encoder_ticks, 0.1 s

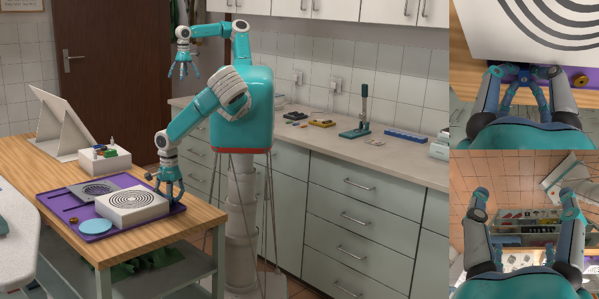R joints -1 126 15 113 -52 86 117, 326 -419 288, 0 0 -100, 0 100 0, 126, tips 0 -73 123, 72 0 123, 0 72 123, -72 0 123. L joints 39 119 -75 135 -93 47 36, 220 487 29, 0 0 -100, 99 11 0, 24, tips 0 18 123, 19 0 123, 0 -19 123, -18 0 122. Torso joints 455. Base. Camera -88 1948 710, 8 -94 -32, -100 -9 1
2040,3487,2219,3331,1460,3028,3376,126,0,-73,123,72,0,123,0,72,123,-72,0,123,2486,3400,1193,3581,985,2588,2462,24,0,18,123,19,0,123,0,-19,123,-18,0,122,455,0,0,2048

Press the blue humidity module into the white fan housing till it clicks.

2040,3486,2219,3331,1459,3028,3376,126,0,-73,123,72,0,123,0,72,123,-72,0,123,2495,3421,1203,3590,1012,2598,2445,9,0,7,117,2,0,115,0,-3,115,-4,0,115,455,0,0,2048
